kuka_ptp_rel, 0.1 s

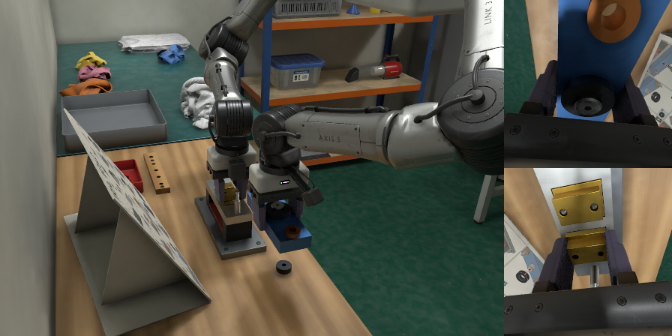R joints 35 16 -80 91 36 -85 -10, 372 -13 103, 2 -3 -100, -99 12 -2, 38. L joints 43 43 -86 110 48 -76 -26, 364 177 148, 0 0 -100, 99 -13 0, 58. Torso joints 576. Base. Camera 746 820 633, -40 -79 -46, -89 45 2

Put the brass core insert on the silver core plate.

R: PTP_REL {A1 -0.08, A2 -0.15, A3 -0.07, A4 -0.12, A5 -0.10, A6 0.04, A7 0.08}
R: GRIP(27.8)
L: GRIP(44.9)
